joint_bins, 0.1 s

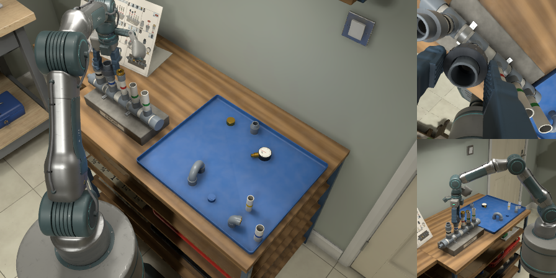R joints -38 33 81 0 66 -168, 513 381 206, 0 0 -100, 44 -90 0, 55. Torso joints 96. Base. Camera -138 -607 1209, 48 40 -78, 65 -76 1

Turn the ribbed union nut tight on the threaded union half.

128 127 129 128 127 133 154 128 128 128 128
